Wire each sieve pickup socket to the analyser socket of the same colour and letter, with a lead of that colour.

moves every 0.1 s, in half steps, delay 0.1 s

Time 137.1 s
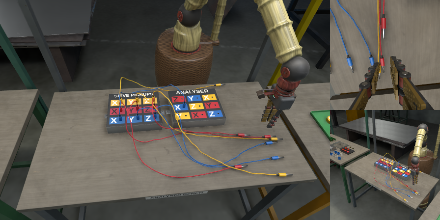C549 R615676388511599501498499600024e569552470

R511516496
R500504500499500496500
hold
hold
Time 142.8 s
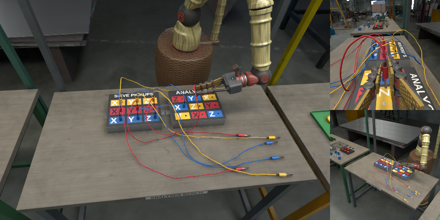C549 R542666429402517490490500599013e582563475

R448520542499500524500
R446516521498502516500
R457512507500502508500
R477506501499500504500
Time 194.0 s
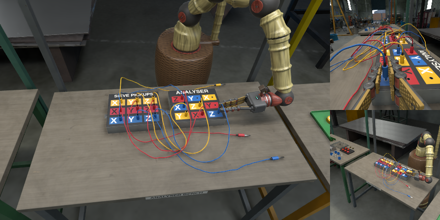C549 R571679412402516490490500599013e598584466

R496528501502500492500
R494532501
hold
R494514501
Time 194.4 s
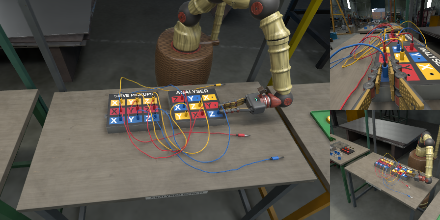C549 R571682412402517491491500600013e599586465

hold
hold
hold
R494506501501498496500
R496498501500498498511
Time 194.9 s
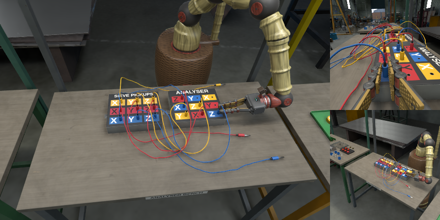C549 R571682412402517491490500600013e599586465

hold
hold
hold
R496496501498500500500
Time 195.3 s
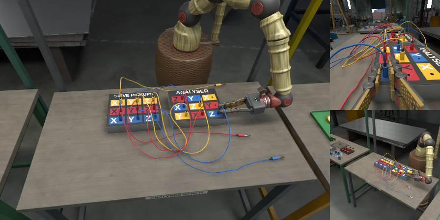C549 R571682412402517490490500599016e599585465

hold
R502494502
R515492505501500496500
R532488505502500492500
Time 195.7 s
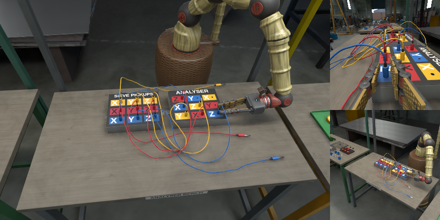C549 R571682412402517490490500600024e599585466

R544476506502500482500
R546466504502500472500
R546458498502500466500
R541462489504500462500
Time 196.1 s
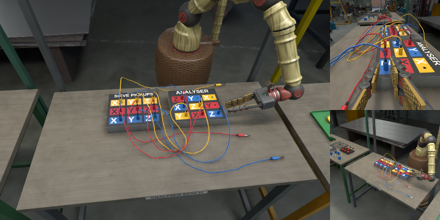C549 R581677412406532490490500599024e599578470

R541468474504500462500
R537474463504500462500
R534476456504500462500
R531478452504500462500
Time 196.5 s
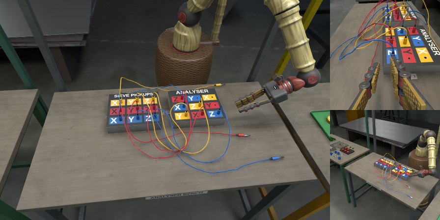C549 R590671406418556492490500599024e593566473

R530480449502500462500
R530482449502500462500
R530484449504500462500
R530486447504500462500
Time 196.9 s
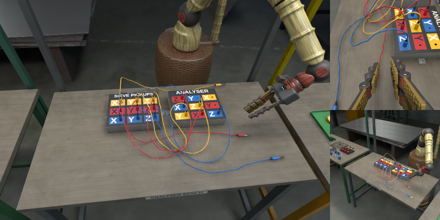C549 R596668395436577494490500599024e587560472

R528492447502500462500
R528496447502500462500
R528500449502500462500
R528502449502500462500
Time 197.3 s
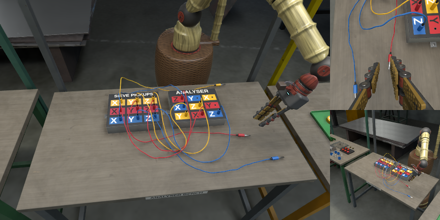C549 R603667383460591496490500600024e581559468

R528506449502500462500
R528510449504500462500
R528514449504500462500
R528520449502500462500
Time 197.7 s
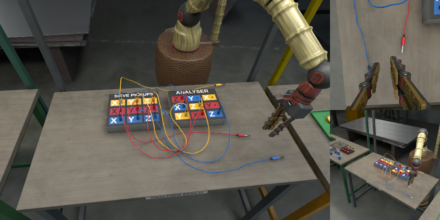C549 R610669372486599499490499600024e576561461

R525530452502500462500
R521536460502500466500
R515536470502500474500
R510528482502500482500
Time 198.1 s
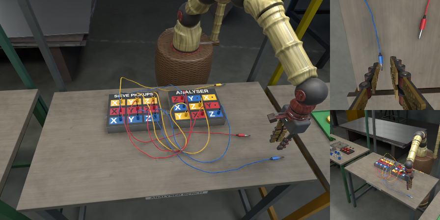C549 R616676361513599502490500600024e571570452

R503516495500500490500
R500504502
hold
hold
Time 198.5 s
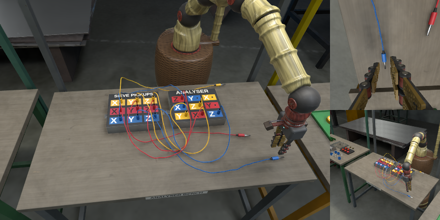C549 R616679360517599502490500600024e570571450

R498512502500498500500
R500528500500496500500
R500544502500494500500
R498550500500494500500
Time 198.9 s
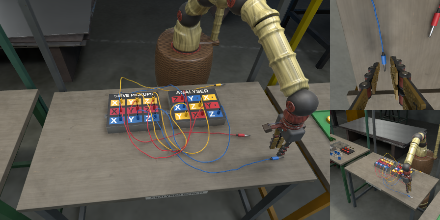C549 R617683359517599502488500599024e570573449

R498552502500496500500
R497548503500496500500
R497534503
R497522503498500500476
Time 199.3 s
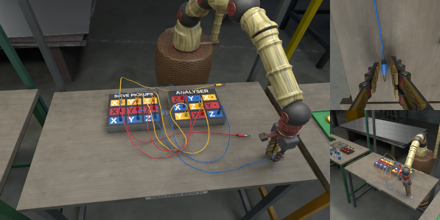C549 R617694359517599504485499599024e571580446

R498510502
hold
R497504503
hold
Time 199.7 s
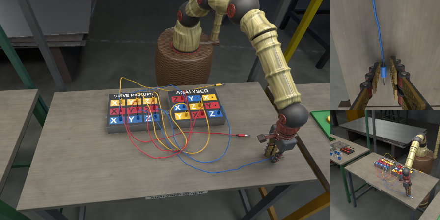C549 R616696360517599503485500599019e571581446

hold
hold
hold
hold
R494486501500500502500
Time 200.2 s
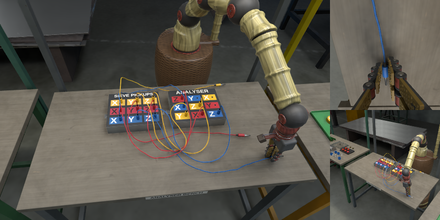C549 R616697360517599503485500599013e571581446

R487468503498500508500
R475446509496500518500
R461432518496500528500
R454430525495502534500
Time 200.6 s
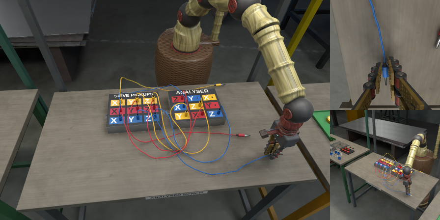C549 R613690360508600501485500599013e572577448

R448434530496502538500
R445440537496502538500
R443446547496502538500
R438452556496500538500
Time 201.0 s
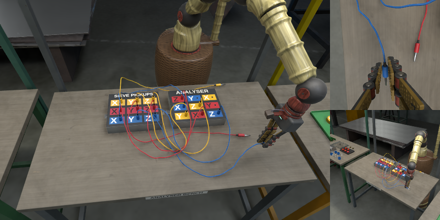C549 R602677367483598497486501599013e574567456

R439454564495500540500
R438458568497502540500
R440462569498504538500
R441466571496502538500
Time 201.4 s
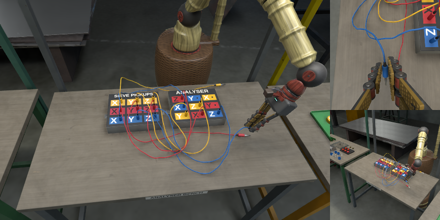C549 R590668380457590494486500599013e575558465

R443472573496502538500
R446478578498502538500
R449484581498502538500
R453488584496502538500
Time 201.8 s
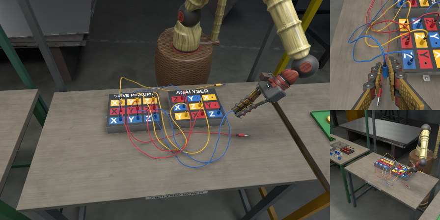C549 R579663395435575491487500599013e576553474

R454494588495504540500
R457500591498504538500
R459506593498502538500
R460510596496502538500
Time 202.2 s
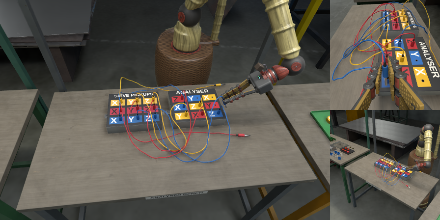C549 R570663413417555490488500599013e580553480

R460512596496504538500
R456514589496504536500
R450518579497504534500
R443518555498502526500
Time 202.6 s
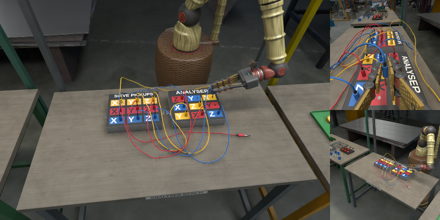C549 R560667434404528489489501599013e588560482

R442516532500502518500
R448514515499502512500
R460510505
R479504502500500502500
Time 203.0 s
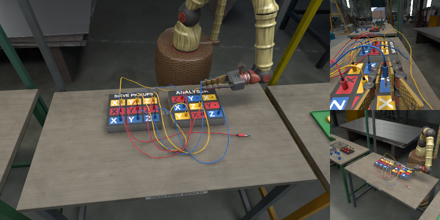C549 R550671438402517490490500599013e588564479

hold
hold
Re498512502
R498498502
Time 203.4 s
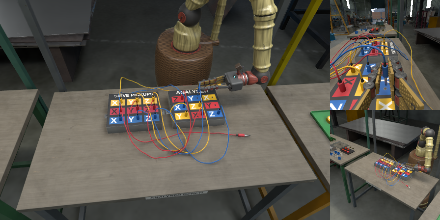C549 R549671438402517490490500599013e588564479

hold
hold
R496502499
R493510496
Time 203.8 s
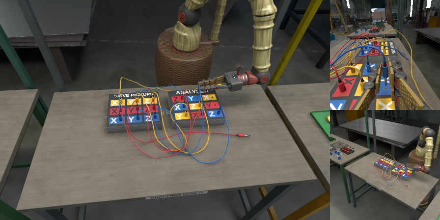C549 R549671438402517490490500599013e587565479

R492514498
R496516501
R500518502
R500520502
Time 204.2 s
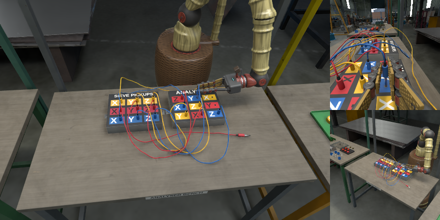C549 R548675437402517490490500599013e588567477

R496522501
R496520501
R495520503
R496520501501500496500
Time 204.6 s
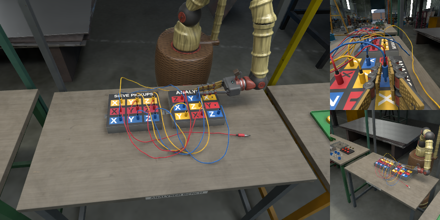C549 R549679437402516490490500599013e590571476

R494518501501500494500
R494522501500500492500
R494528501
R494526501
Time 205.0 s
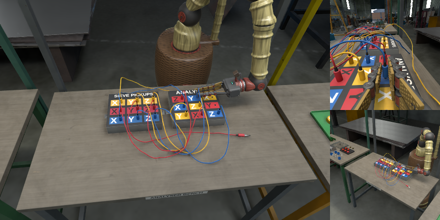C549 R549681437402517490490500599013e590573475

hold
hold
R493506503501500496500
R494500501500500500511
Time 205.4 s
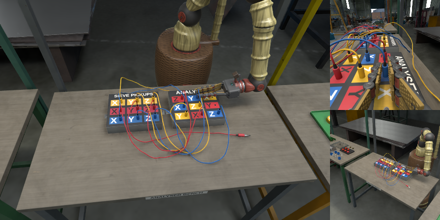C549 R549682437402517490490500600013e591574474

R494498501
hold
hold
hold
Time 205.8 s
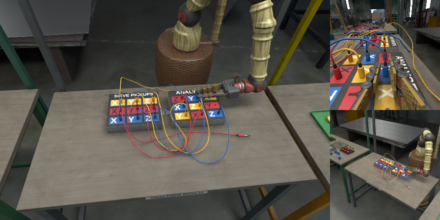C549 R548682437402517490490500600023e591574474

hold
R501496504
R516492503500500498500
R532486505500500492500
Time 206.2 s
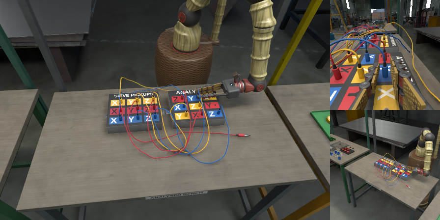C549 R549682437402517490490500600024e591574474

R544476506500500482500
R545466508502500472500
R542462513504500464500
R537464518504500462500
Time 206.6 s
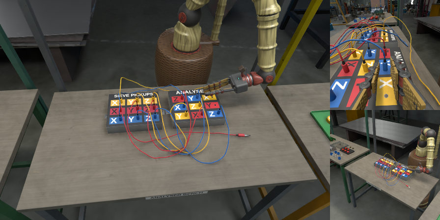C549 R558677438406532490490500599024e590565480

R529468525504500462500
R525472528504500462500
R520476531504502462500
R515478534504502464500
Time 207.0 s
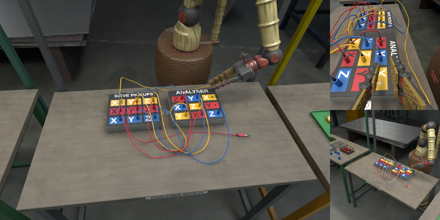C549 R565671445420560491489500599024e577545495

R513480536504502464500
R512482538504500462500
R512484538504500462500e434460557
R512488538504500462500e434468555
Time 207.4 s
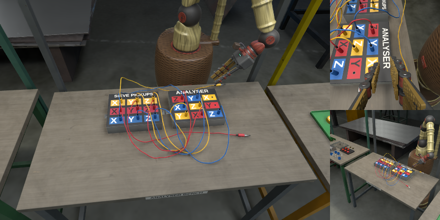C549 R568668451437577493489501599024e567537505

R510492537506502462500e439472552
R510494537506502462500e442474549
R510498537504500462500e446480549
R512502539504500462500e448484548
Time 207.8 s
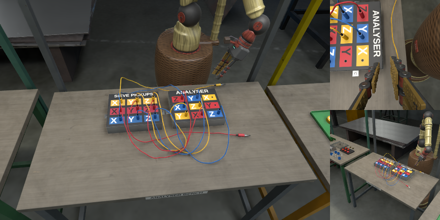C549 R571667459460592496490500599024e553530517

R510506539504500462500e453490547
R510510537504500462500e459494544
R510514537504500464500e467496538
R510520537506500464500e475500531
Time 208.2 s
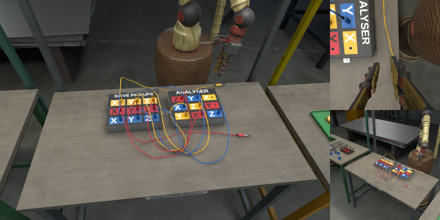C549 R574670468490599499489500599024e540527531

R509528535506500464500
R508534530503502466500
R503530521502502474500
R500524516502500484500
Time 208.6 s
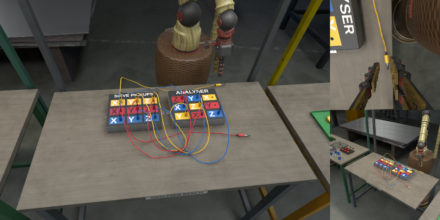C549 R576676474512599501490500600024e538528534

R500512508
R499504504500500498500
hold
hold
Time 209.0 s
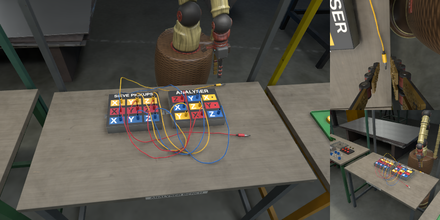C549 R576679475517599502490500600024e538530533

R497510503500498500500
R497524503500496500500
R498542502500494500500
R498552500500492500500
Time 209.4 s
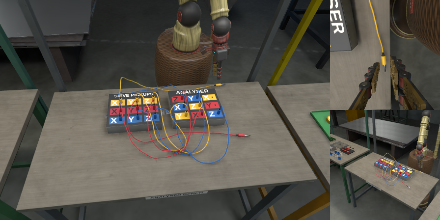C549 R576684475516599503487499599024e540531529

R498552502500494500500
R498546502498496500500
R498532502
R497522503498500498476
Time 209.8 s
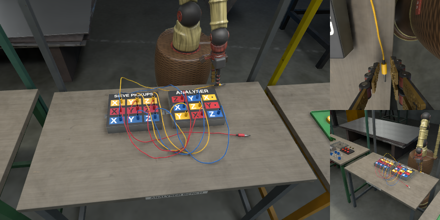C549 R576695475516599503484499599024e544536520

R498510502
R498504502500500500500
hold
hold
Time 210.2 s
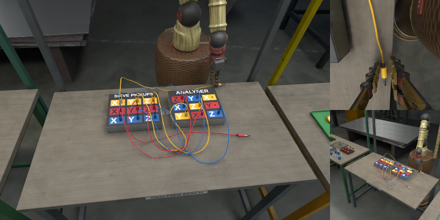C549 R576697476517599504484499599019e544537519

R499498494
hold
hold
hold
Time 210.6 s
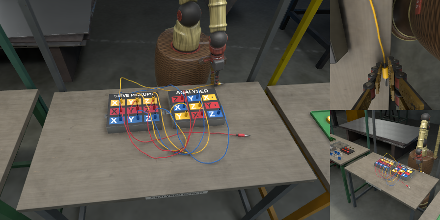C549 R576697476517599505484498599013e544537518

R500480492495500503500
R498460489494500509500
R497444497496500520500
R498436500498502528500
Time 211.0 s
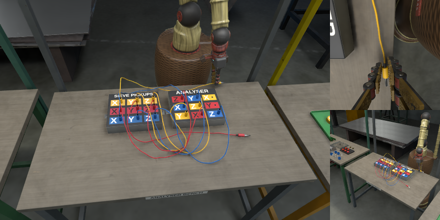C549 R576690474510600501485500599013e544532522

R497434493496502536500
R497436487496502538500
R498442481496504538500
R498448479496504538500
